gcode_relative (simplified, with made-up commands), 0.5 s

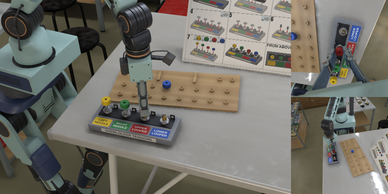R 508 -91 77, 0 0 -100, 56 -83 0, 24. Base. Camera 1003 -885 870, -40 66 -63, 88 46 -8

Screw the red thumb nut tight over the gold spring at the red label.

G91 G1 X0.0 Y0.0 Z0.0 A0.1 B-0.1 C0.1 S35.2
